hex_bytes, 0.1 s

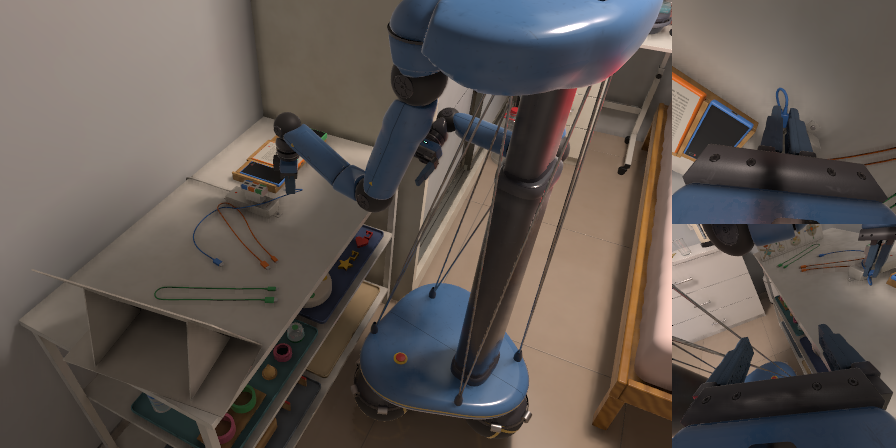R 194 943 1276, -63 41 -66, -72 0 69, 92. L -148 998 1284, -3 100 5, 2 5 -100, 11. Base. Camera 1054, -1 67 75, 100 1 0

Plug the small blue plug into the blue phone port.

80080080080080080004D7FD74B8587ED8199A3FFF800800800
